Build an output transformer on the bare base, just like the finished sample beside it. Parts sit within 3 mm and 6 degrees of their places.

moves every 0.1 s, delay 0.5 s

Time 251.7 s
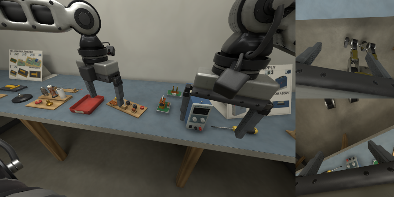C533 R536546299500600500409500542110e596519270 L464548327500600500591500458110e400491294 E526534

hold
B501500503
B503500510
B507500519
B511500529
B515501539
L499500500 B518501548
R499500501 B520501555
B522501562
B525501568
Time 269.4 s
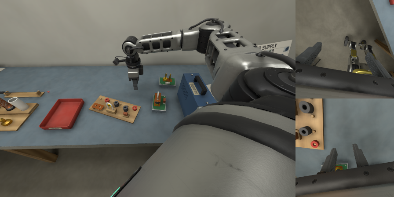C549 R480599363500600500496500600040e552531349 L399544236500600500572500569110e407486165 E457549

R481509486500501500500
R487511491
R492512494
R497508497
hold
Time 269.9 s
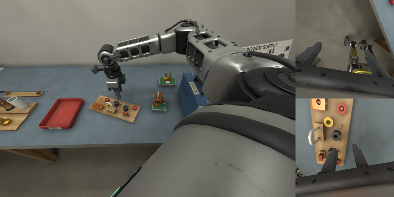C549 R461601349500600500497500600038e533531350 L399543236500600500572500569110e407486165 E457549

R500500500
hold
R500501500
R500510499
R500519499
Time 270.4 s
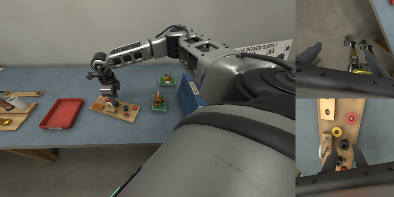C549 R456606345501600500498500600038e525534349 L399543236500600500572500569110e407486165 E457549

R500520499
R500515500
R500509500
hold
hold
R500500500500500500481
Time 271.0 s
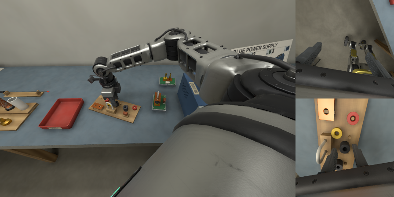C549 R455611345500600500498500600038e525536349 L399543236500600500572500569110e407486165 E457549

hold
hold
hold
hold
R500500500500500500493
hold
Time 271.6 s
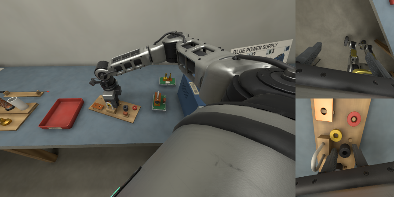C549 R455614345500600500498500600038e524538348 L399543236500600500572500569110e407486165 E457549

hold
R501490500
R503479502
R511474508
R522476514499499500500
R533481522
R540487529500499500500e539489502
R543491531
R543492531500499500500
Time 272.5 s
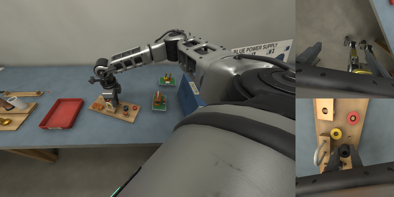C549 R456610345500600500498500600025e525536349 L399543236500600500572500569110e407486165 E457549

R543492531
R543492531500499500500
R543493531
R543493532
R544494532500499499500
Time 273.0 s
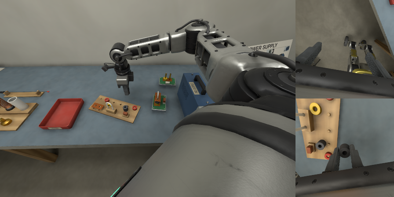C549 R473601357500600500496500600025e544531350 L399543236500600500572500569110e407486165 E457549

R544494532e522495492
R543494532500499500500
R541493531
R538495528500499500500
R533496525
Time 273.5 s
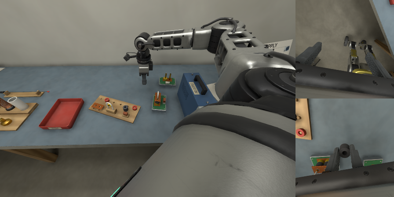C549 R496597374499600500495500600025e562530347 L399543236500600500572500569110e407486165 E457549

R527499520
R521503516
R515508511501499499500
R510510506
R505507502
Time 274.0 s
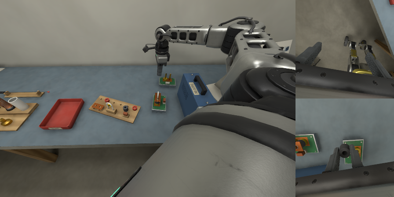C549 R518595391499600499493501600025e571529343 L399544236500600500572500569110e407486165 E457549

hold
R500500500
hold
hold
R499502500
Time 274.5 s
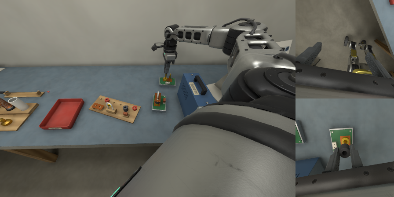C549 R529597399500600500491500600025e572530342 L399544236500600500572500569110e407486165 E457549

R499503500
R499505500
R500506500
R500511500
R500515500
R500518500
R500517500
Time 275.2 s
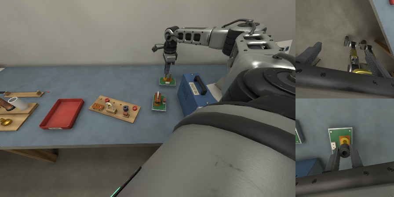C549 R529598399500600500492500600025e572530343 L399544236500600500572500569110e407486165 E457549

R499513500
R500508500
R500504500
hold
hold
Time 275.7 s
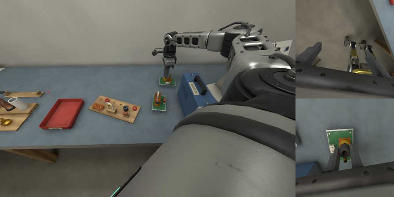C549 R529605399500600500492500600025e571532343 L399544236500600500572500569110e407486165 E457549

R500500500
hold
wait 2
R500501500500500500515
R500501500500500500508
hold
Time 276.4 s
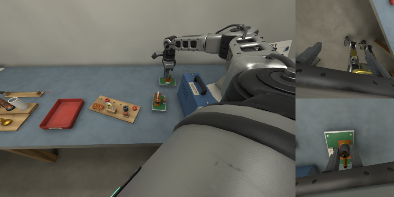C549 R529608399500600500492500600025e570533343 L399544236500600500572500569110e407486165 E457549

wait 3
R500499500
R500492500
R500483500
R498473499
R494466497500501500500
R482473489500506500500
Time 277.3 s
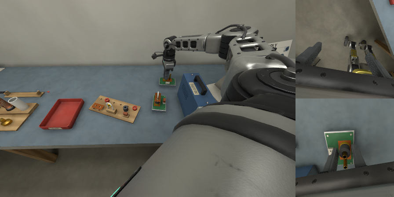C549 R529609399500600500492500600033e570533343 L399544236500600500572500569110e407486165 E457549

R469487479500512500500
R461499473499516500500
R458503472499517500500
R457505471500517500500
R457505470500516500500
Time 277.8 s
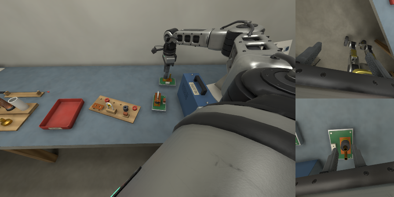C549 R528598398500600500492500600033e572530343 L399544236500600500572500569110e407486165 E457549

R457505470500516500500e479499508
R457505471500517500500e474499509
R456505471500517501500e473501508
R457506470499517501500e471504507
R457506470500517500500e466503507
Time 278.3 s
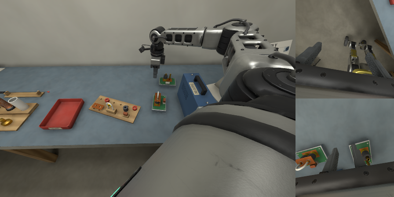C549 R508596385500600500519500598033e567530345 L399544236500600500572500569110e407486165 E457549

R457506471500516500500 L500500500
R457504471500516500500
R457502470500517500500
R458504471500517500500
R458506473500517501500
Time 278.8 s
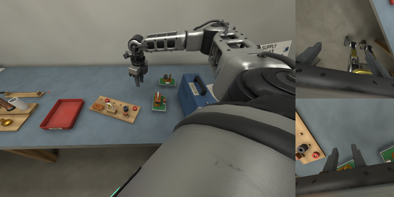C549 R485599369500600500548500588033e554532349 L399544236500600500572500569110e407487165 E457549

R465507477500515501500
R473507481500513500500
R480507485500510500500
R483507489500506501500
R487509493
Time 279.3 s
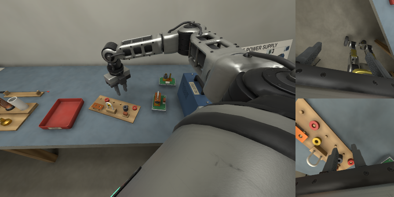C549 R462601353501600500572500569033e533533350 L399543236500600500572500569110e407486165 E457549

R492511495
R497509497
hold
R500500500500500500500
hold
